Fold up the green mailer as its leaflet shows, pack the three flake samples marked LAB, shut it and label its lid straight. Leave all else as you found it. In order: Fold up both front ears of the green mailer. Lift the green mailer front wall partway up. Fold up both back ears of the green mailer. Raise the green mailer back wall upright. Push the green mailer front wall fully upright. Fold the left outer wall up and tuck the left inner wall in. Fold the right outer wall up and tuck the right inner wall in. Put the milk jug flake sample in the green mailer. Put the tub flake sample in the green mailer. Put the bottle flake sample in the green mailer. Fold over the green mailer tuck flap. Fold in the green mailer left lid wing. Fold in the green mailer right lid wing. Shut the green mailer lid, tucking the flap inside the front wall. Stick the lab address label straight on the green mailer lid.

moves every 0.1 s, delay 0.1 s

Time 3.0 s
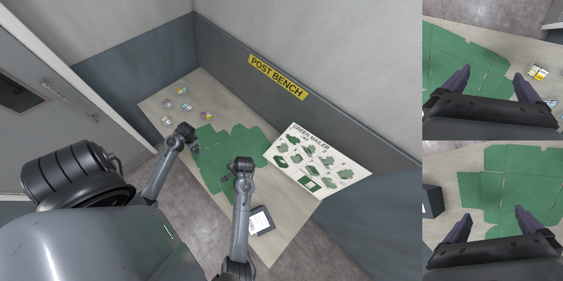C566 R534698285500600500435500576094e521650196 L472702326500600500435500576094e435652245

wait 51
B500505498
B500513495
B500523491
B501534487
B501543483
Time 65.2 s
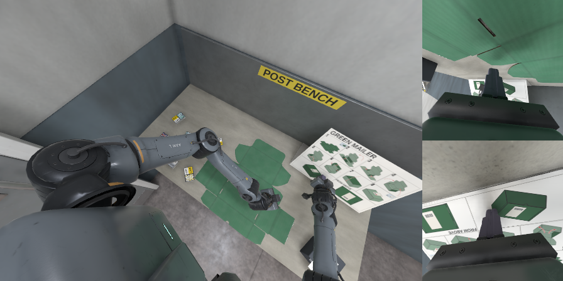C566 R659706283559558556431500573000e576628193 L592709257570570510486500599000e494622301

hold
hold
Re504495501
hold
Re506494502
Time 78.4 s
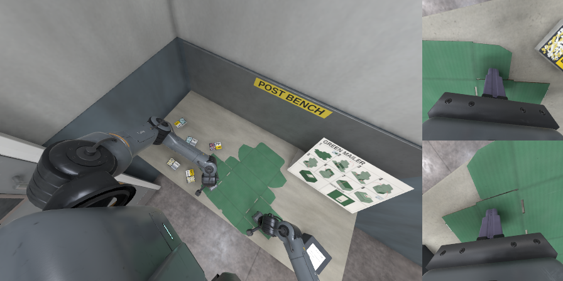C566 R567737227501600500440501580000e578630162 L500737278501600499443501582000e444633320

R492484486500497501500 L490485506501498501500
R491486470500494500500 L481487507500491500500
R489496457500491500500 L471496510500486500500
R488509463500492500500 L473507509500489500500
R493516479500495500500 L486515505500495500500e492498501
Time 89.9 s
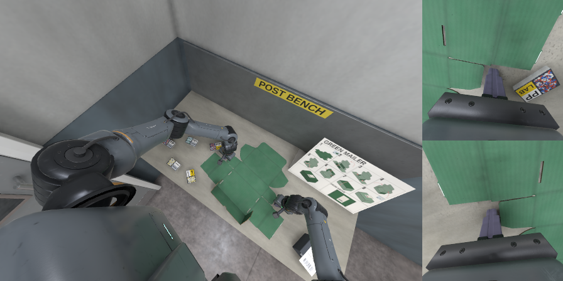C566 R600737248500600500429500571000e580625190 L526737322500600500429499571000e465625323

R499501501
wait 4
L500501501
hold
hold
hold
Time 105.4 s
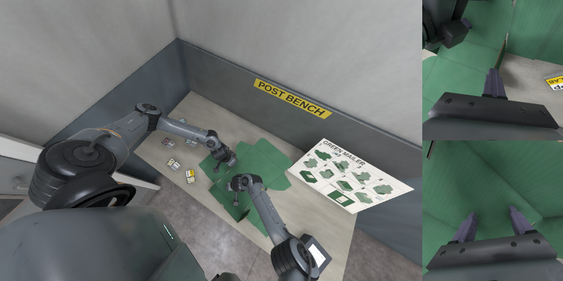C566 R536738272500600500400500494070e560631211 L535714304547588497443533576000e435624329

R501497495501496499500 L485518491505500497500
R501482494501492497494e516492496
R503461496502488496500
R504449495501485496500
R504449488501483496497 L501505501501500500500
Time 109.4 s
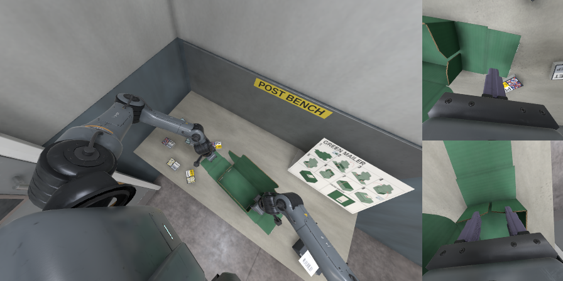C566 R565719249500600501427500432053e589613189 L501719317519598502435511575000e423615334

L475537526499498516500
L484534517499499510500
L491527507
L495518502500500501500
L498510500
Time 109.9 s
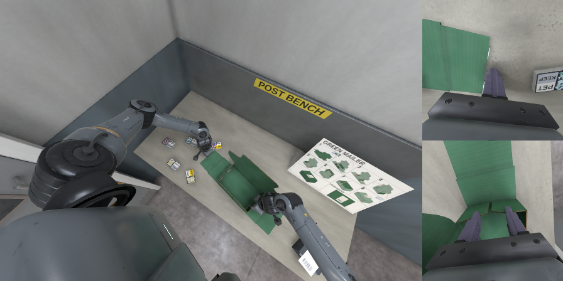C566 R565719249500600501427500432053e589613189 L492736328500600500432500573000e432621331

L499504500
hold
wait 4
L498501498
hold
hold
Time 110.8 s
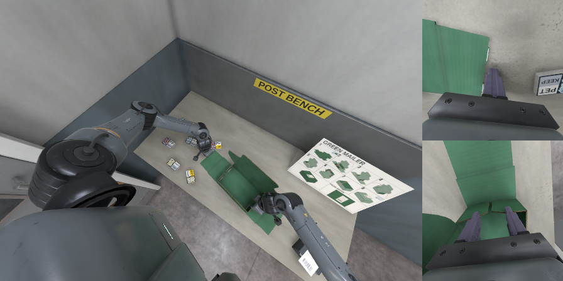C566 R565719249500600501427500432053e589613189 L492738328500600500432500573000e433622331

hold
L502499496
L505498493500499500500
L506499493
L504500494
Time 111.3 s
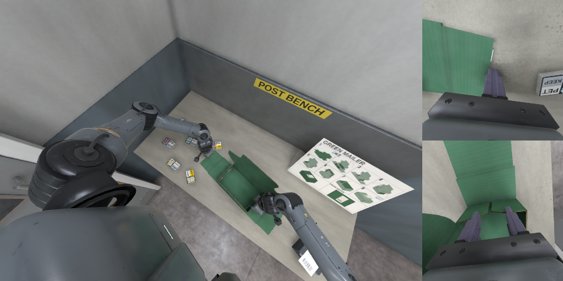C566 R565719249500600501427500432053e589613189 L493738326500600501431500572000e433622330

L504497494
L504494494
L504490494
L505487493499500499500
L506485491
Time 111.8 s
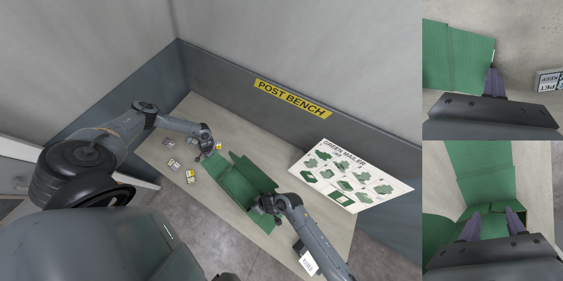C566 R565719249500600501427500432053e589613189 L495734325500600501431499572000e434622331

L502483494
L505481493
L508480490
L510482487e508496504
L509486489499500500500
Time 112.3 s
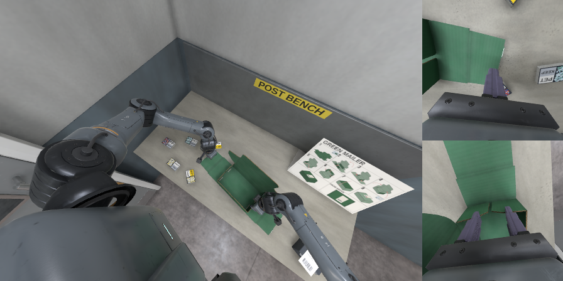C566 R565719249500600501427500432053e589613189 L499724320500600501431500572000e433619332

L496494501497500498500
L482505515494500495500
L477523520491500492500
L481537518489500490500
L489534509489500489500
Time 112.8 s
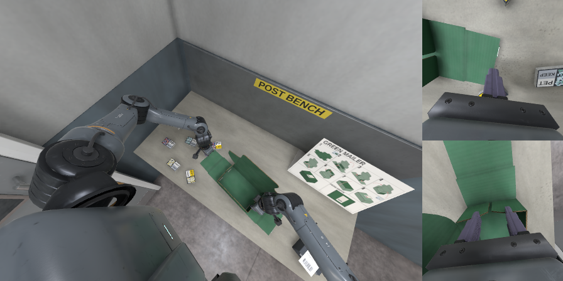C566 R565719249500600501427500432053e589613189 L494728325509599490431513572000e427616334

L496524502491500490500
L503512495492500491500
L508502490492500492500
L508491489493500493500
L507482490495500495500
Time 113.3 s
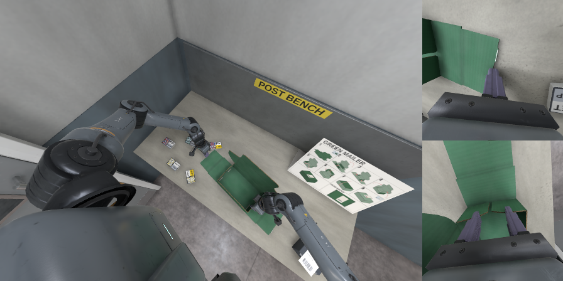C566 R565719249500600501427500432053e589613189 L495735324526593473436537567000e424620331

L507480491497500497500
L509482489
L511487486e502496504
L512492485
L511497486
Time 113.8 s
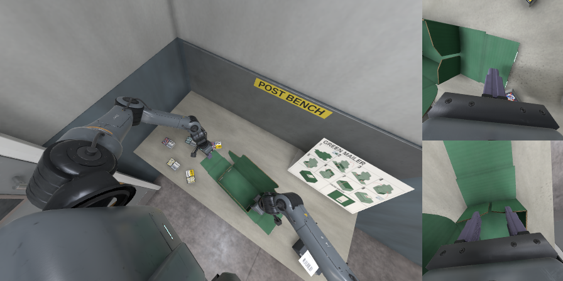C566 R565719249500600501427500432053e589613189 L501726318530591470438542566000e421617332

L510497488501500500517
L510486489504500496500
L511476489507500492536
L512475488510500490500
L517478485511500489540
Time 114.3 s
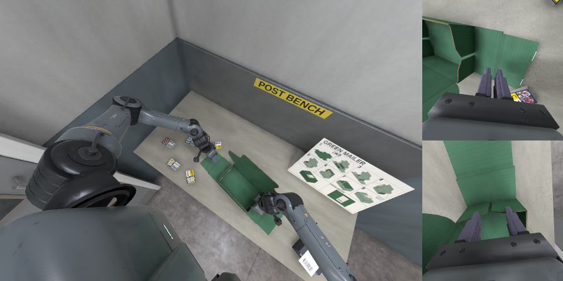C566 R565719249500600501427500432053e589613189 L508718312537590477441541569019e420616332

L520484483511500489528
L521489483510500489500
L512495488506500493500
L503499496
hold
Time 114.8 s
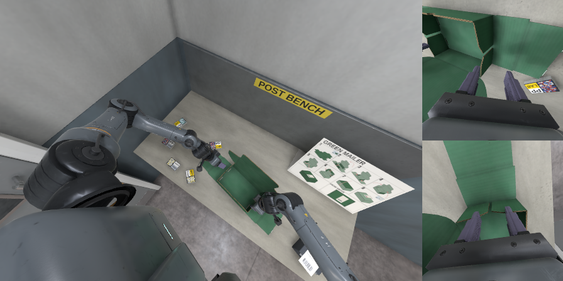C566 R565718249500600501427500432053e589613189 L517711305552585492448539576054e415617330

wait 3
L498501499
hold
hold
R496510495 L491506506500499505486
R496511494 L483512513501499510466
R496512494 L478515519502498513500
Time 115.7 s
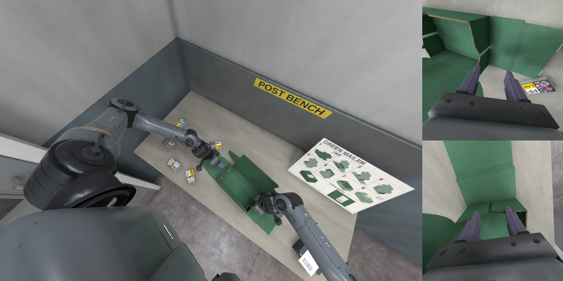C566 R565719249500600501427500432053e589613189 L515713307547588492445536575054e415617330

R496513494 L474517520502498515460e511497505
L472519522502498516460e514498505
L472519523502497517460
L472518521502497517468
L474518521502498516500
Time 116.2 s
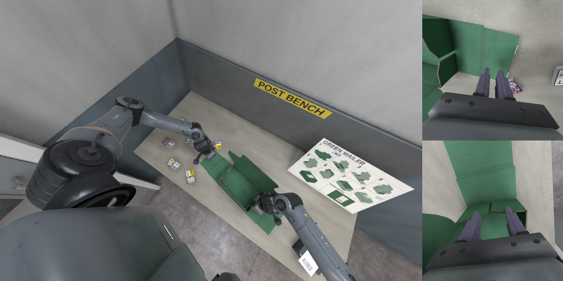C566 R565719249500600501427501432052e589613189 L501723319520598498434516574014e421617332

L476521519502498514500
L480523515501498512500
L487523508501499508500
L495520502
L497515499
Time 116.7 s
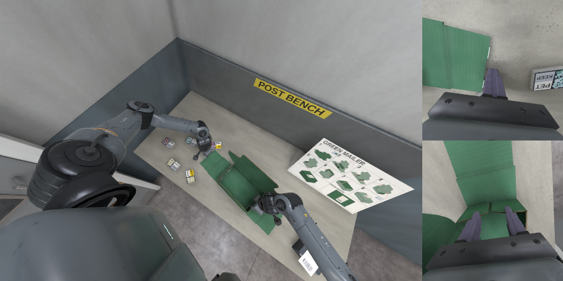C566 R565719249500600501427501432053e589613189 L492735328500600501431499572000e430621331

L498509499
L498504499
hold
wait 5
L497500499
hold
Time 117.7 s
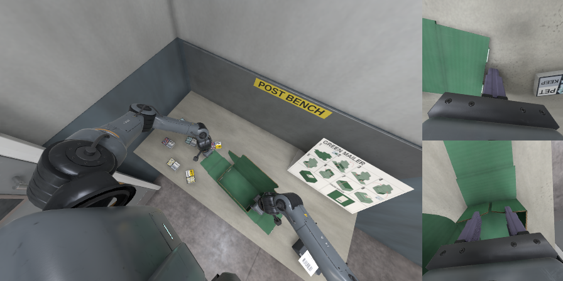C566 R565719249500600501427501432053e589613189 L492738328500600501431499572000e431623329

hold
hold
L502500496
L505499492
L507499491
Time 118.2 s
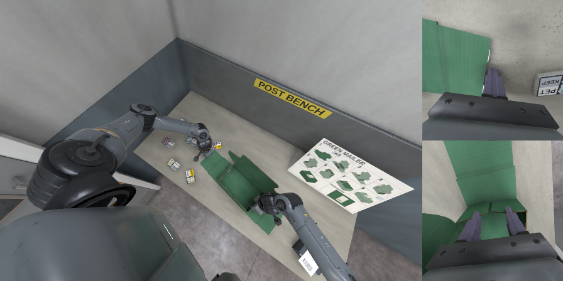C566 R565719249500600501427501432053e589613189 L493738327500600501431499572000e432624329

L505500492
L505499492
L505498492
L505496492497501497500
L505494492495501496500
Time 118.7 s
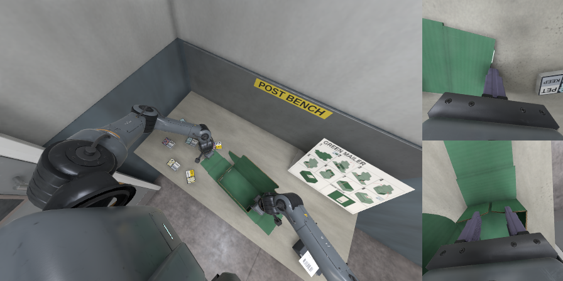C566 R565719249500600501427501432052e589613189 L494737326499600502431498572000e433624328

L506492492495500495500
L505490492495500495500e493492506
R496513494499500500500 L506486491
L507483490
L510481488500500500500
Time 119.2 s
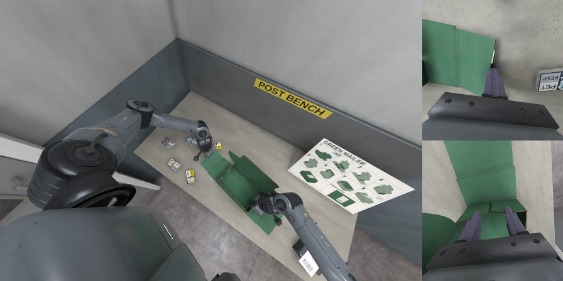C566 R565719249500600501427501432052e589613189 L495731324504600497431505572000e430621331

L511482487501500501500
L508489489
L504497493500500500500
hold
L502502496499500499500
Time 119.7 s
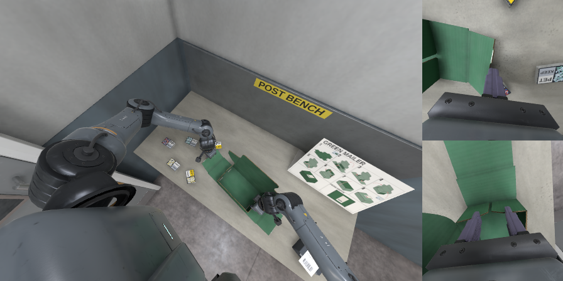C566 R565719249500600501427501432052e589613189 L497724322501600499431501572000e431620332

L503501495
R496511494 L508494490500500500500
R496509494 L511489487501500501500
L500494498499500498500
L485506513494500495500
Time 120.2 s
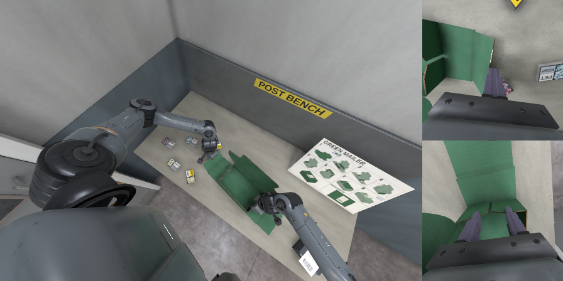C566 R565719249500600501427500432053e589613189 L500721319501600500431501573000e433620332

L478524519491499492500
L481536517489499490500
L488534509489500489500
L497523502490500489500
L504512494491500491500
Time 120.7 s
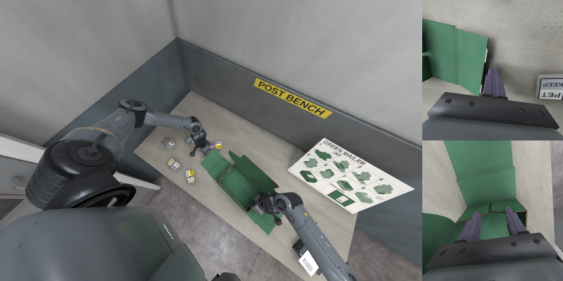C566 R565719249500600500427500432053e589613189 L492734327517597482433525570000e423619331

L507502490492500492500
L507491490494500493500
L506482491495500495500
L508480490e495491505
L510482488499500499500e498492505
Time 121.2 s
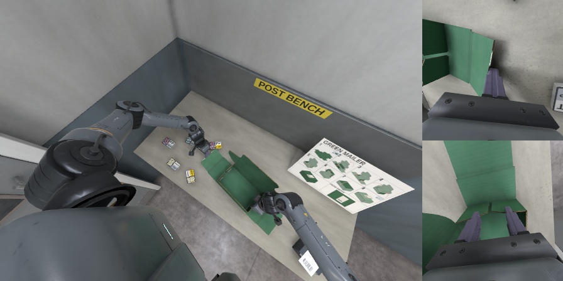C566 R565719249500600500427500432053e589613189 L496731323529591470437541566000e421620330

L512487485
L513493483
L512498484
L511497486500500500517
L510487488504500496500
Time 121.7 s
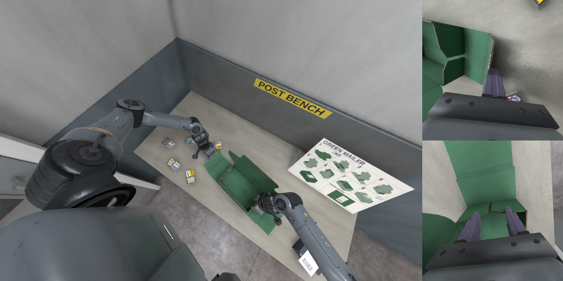C566 R565719249500600500427500432053e589613189 L503725316529591470437542566000e422619331

L512477488508500492536
L517475485510500489500
L520478483510500488540
L521483482511500488540
L521489483510500489500
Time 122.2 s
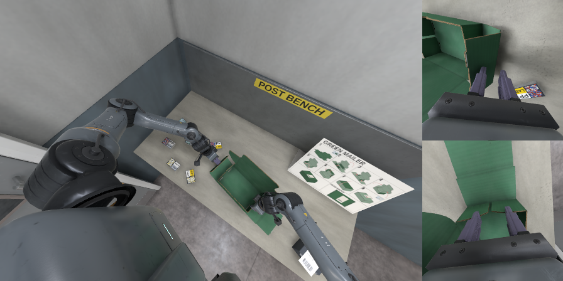C566 R565719249500600500427500432053e589613189 L512714309544588485444540572036e415617331

L513495489506500493500
L503499496
L499501500
hold
L501502498500500500510
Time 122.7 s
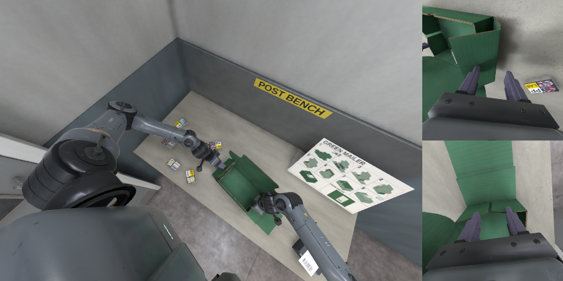C566 R565719249500600500427500432053e589613189 L517711305552585491448539576054e414619328

L511502488
L522503478e520515496
L527506473500500500500
L524509474
L518509478
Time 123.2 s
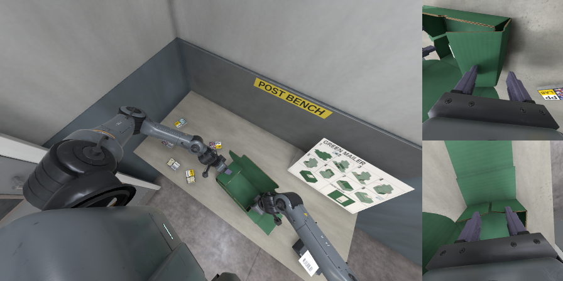C566 R565718249500600500427500432053e589613189 L526713296552585491448540576064e421624327

L512508484
L507510491501500501500
L502515497502500502500
L500517499503498503497
L500517500505497505500
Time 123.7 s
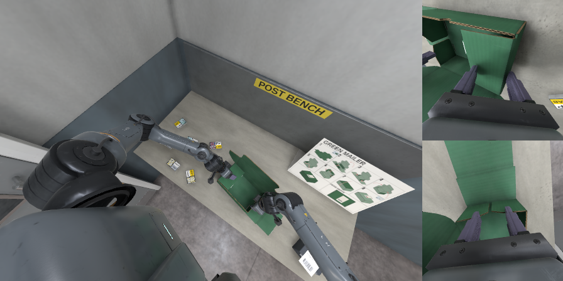C566 R565719249500600500427500432053e589613189 L531718291550586493447537576064e428631322

L499514500508497505494
L498513502510496504500
L498512501509496503494e510505494
L497512502509496503500
L497510503509496502494
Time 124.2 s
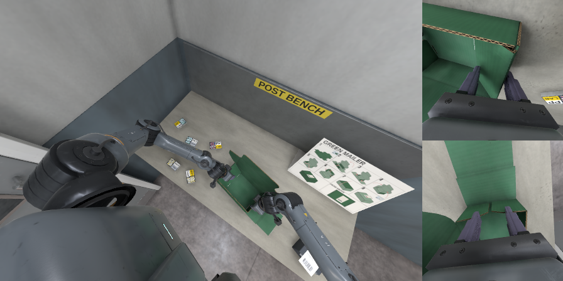C566 R565719249500600500427500432053e589613189 L531725292543590511439520577053e433635318

L496509504509496502500
L497508504509496503494
L497507505508496503500
L495506507507496503494
L493504508506497503500
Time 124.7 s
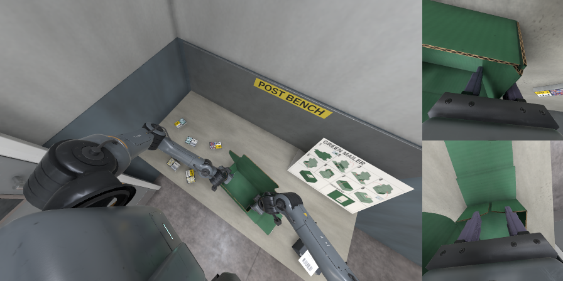C566 R565719249500600501427500432053e589613189 L530730295537588528433504574036e438637315

L495502506504498502494
hold
L496501505501500501494
hold
L497500504501499500494
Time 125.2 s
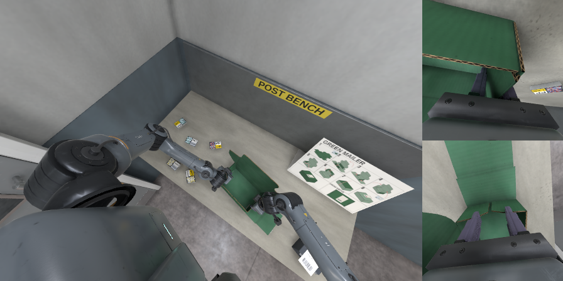C566 R565719249500600501426500432053e589613189 L529730296535588532432500573027e440638315

hold
L498500502501500501494
hold
L498500501501500500494
hold
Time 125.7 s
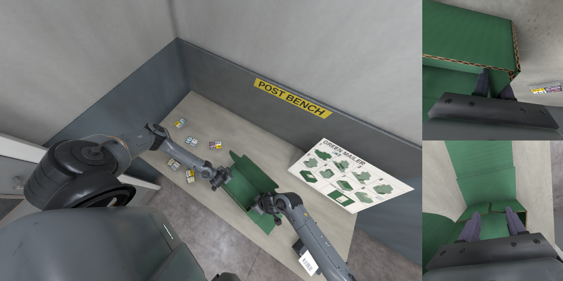C566 R565719249500600500426500432053e589613189 L529730296535588533432500573019e440637315

L499500501500499501494
hold
hold
L499500500501500500494
L500500500501500500494
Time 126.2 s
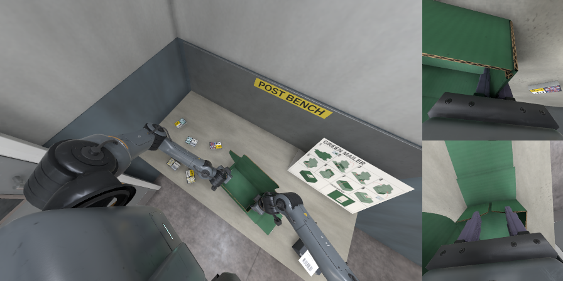C566 R565719249500600500426500432053e589613189 L529730297535588533431500573015e439637315

hold
L500500499500500500504
hold
hold
hold
